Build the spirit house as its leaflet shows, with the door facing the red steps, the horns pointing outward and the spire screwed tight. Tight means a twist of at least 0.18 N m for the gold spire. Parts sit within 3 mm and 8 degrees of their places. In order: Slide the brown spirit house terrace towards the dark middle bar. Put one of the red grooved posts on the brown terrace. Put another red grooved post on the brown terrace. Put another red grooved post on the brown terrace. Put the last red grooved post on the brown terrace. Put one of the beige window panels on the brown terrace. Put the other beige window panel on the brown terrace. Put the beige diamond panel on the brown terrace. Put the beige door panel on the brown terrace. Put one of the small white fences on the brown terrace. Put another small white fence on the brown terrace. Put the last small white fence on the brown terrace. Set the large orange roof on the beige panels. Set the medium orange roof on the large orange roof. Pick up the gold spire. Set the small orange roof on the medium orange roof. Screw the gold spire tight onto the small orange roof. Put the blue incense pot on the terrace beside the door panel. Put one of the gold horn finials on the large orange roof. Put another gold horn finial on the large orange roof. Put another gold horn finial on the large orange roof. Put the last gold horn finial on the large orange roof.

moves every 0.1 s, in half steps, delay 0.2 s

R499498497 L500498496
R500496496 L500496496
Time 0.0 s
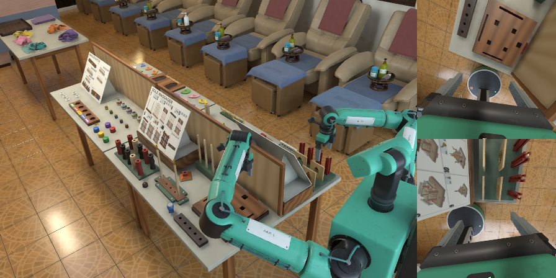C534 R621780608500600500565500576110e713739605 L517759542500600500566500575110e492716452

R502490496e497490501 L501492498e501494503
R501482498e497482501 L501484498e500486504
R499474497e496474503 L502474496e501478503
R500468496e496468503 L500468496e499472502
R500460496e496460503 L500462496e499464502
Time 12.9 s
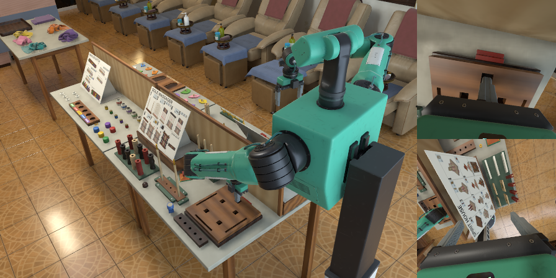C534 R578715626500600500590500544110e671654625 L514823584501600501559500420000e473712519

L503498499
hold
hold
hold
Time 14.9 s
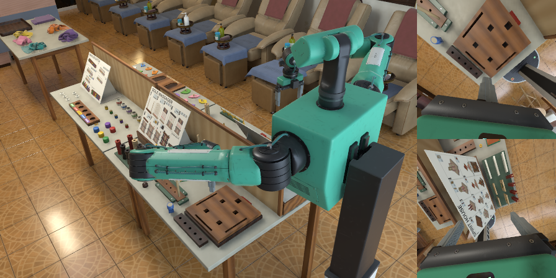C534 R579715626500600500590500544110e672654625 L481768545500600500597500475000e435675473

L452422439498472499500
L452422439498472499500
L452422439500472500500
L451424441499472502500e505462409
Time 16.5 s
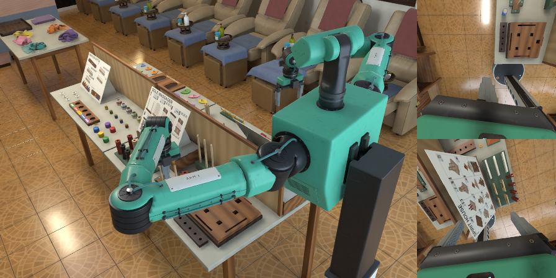C534 R578715626500600500590500544110e672654625 L447715503500600500590500544000e442658410

hold
hold
L503498497
L505498498
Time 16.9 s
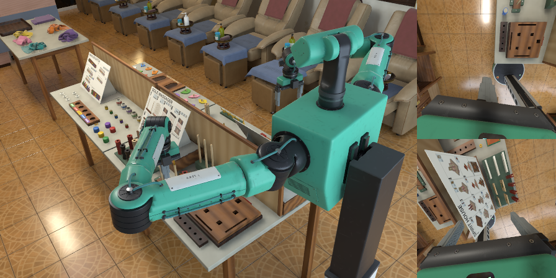C534 R578715626500600500590500544110e672654625 L447715504500600500590500544000e442658410

hold
hold
hold
B500497498
B501490493
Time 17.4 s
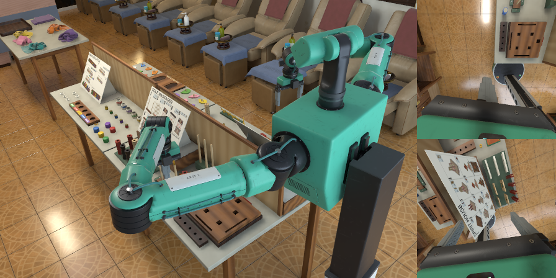C534 R578715626500600500590500544110e672654625 L448715504500600500590500544000e442658410

B502479485
B502467477
B502456469
B502448463
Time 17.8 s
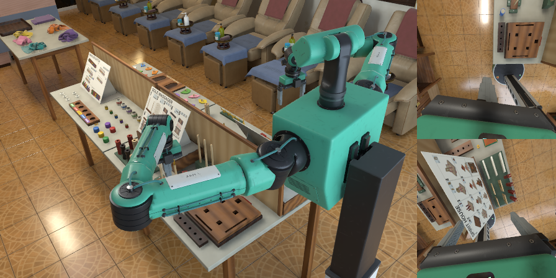C534 R585714629501600501591499541110e683654627 L451715511501600500591499541000e445658423

L509496503 B502441458
B502436455
B502433453
B502432452
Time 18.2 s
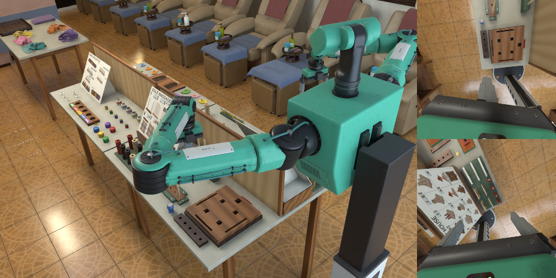C534 R626715649500600500596500529110e718654632 L477715549500600500596500529000e456658457

B502434453
B502438455
B501443459
B501450464
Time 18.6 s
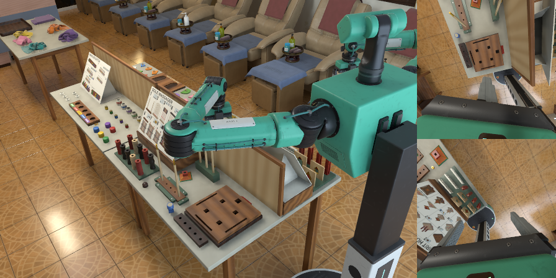C534 R669715662500600500599500515110e757654632 L508715583500600500599500515000e474658495

B502460471
B502470479
B501481487
hold
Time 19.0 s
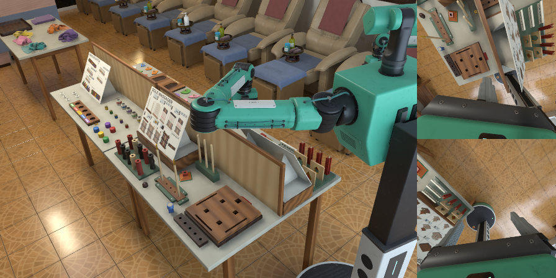C534 R698715666500600500600500507110e782654630 L530714602499600500600501506000e489658517

hold
hold
hold
hold
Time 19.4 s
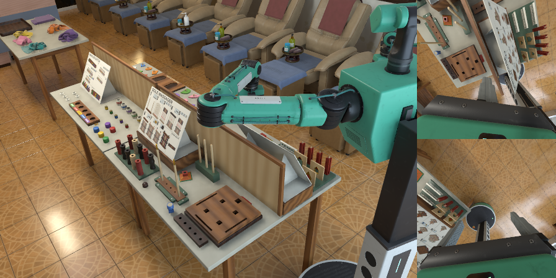C534 R699715666500600500600500506110e785654629 L531715604500600500600500506000e490658520

hold
hold
hold
hold
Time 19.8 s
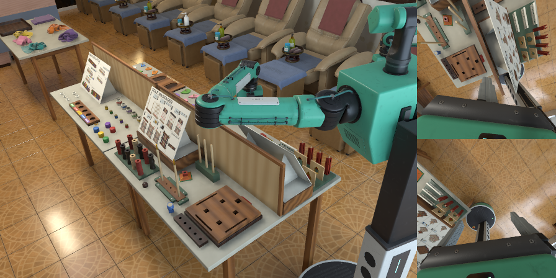C534 R700715666500600500600500506110e785654629 L532715604500600500600500505000e490658520

hold
R498500496500500500460
R486514498500496500460
R468530500500494500460
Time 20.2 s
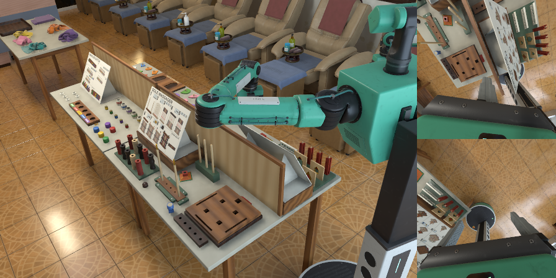C534 R699715666500600500600500506110e785654629 L531715604500600500600500505000e490658520

R444548500500490500465
R426560501500486500500
R420566501500484500500
R420568499500486500500e419500569
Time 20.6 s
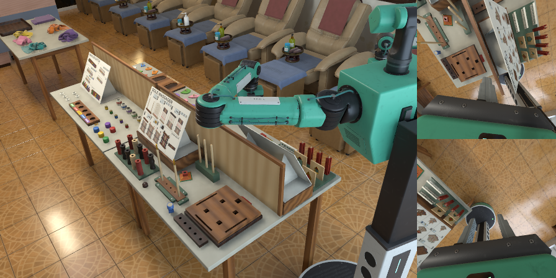C534 R691723666500600500599500512044e776653639 L532715604500600500600500505000e490658520

R420568497502486502500e415508565
R420568499502484502500e413514561
R420568499500484502500
R420568501500484502500
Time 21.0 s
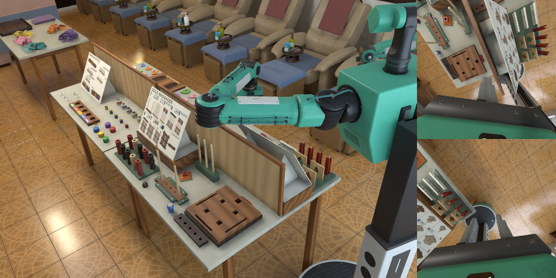C534 R671740667501600500597499524044e758654653 L531715604500600500600500505000e490658520

R420568501502486502500
R422568501502486500500
R422568501500484500500
R420568501500484502500e404542529
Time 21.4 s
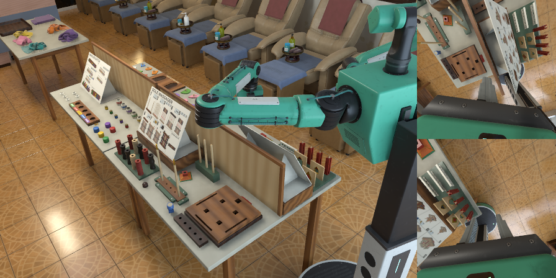C534 R656753667501600500594499533044e739662662 L531715604500600500600500505000e490658520

R422568501502484502500e406540521 Le500500506
R422566501502486502500
R422566501500486502500
R422568501500484500500
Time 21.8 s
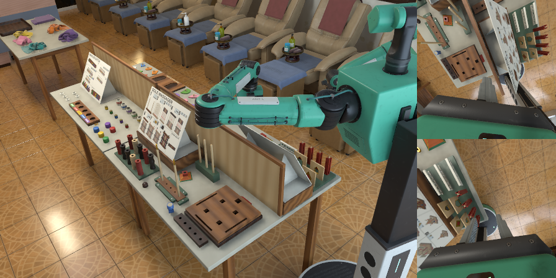C534 R639768667501600500590499544044e719671667 L531715604500600500600500505000e490658520

R424568501502484500500
R424570501502486502500
R436574503500488502500
R450578502500490502500
